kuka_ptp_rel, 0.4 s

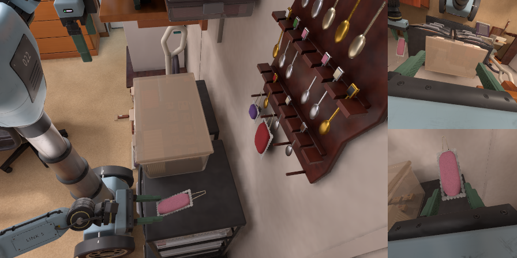R joints -30 32 3 123 -15 -21 -135, 401 -348 153, 97 0 -26, 0 -100 1, 52. L joints 129 10 -86 98 129 -94 91, 290 -31 521, 0 0 -100, 0 100 0, 110. Torso joints 536. Camera 454 -597 866, 12 59 -80, 99 -17 2

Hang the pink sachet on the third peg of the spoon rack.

R: PTP_REL {A1 10.65, A2 -8.09, A3 2.54, A4 -8.00, A5 -6.79, A6 15.01, A7 -0.14}
R: GRIP(50.6)
L: PTP_REL {A1 0.02, A2 0.06, A3 0.02, A4 0.08, A5 0.01, A6 0.01, A7 0.03}
